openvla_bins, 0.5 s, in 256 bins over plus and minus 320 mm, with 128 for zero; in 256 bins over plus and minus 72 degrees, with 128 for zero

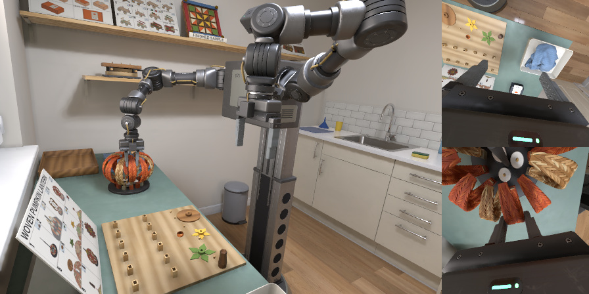R -442 82 1249, -7 96 26, 88 -6 47, 36. L 83 0 631, -7 96 25, 54 25 -80, 110. Base. Camera 598, 7 -96 -25

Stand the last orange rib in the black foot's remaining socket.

127 133 129 128 128 128 61 128 128 128 128 128 128 255 128 128 128
